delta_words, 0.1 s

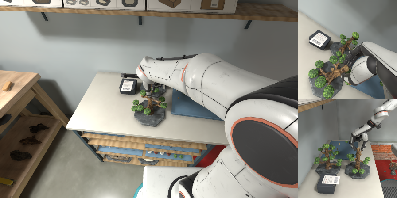R 9 561 539, 0 100 0, 19 0 98, 31, tips 21 40 177, 34 93 178, 9 93 178, -14 57 94, -30 55 84. Base. Camera 786, 0 76 65, 100 0 0

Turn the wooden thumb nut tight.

R right 0 cw 1 close 8t500506499i500496500m500495500r500500499l500500500
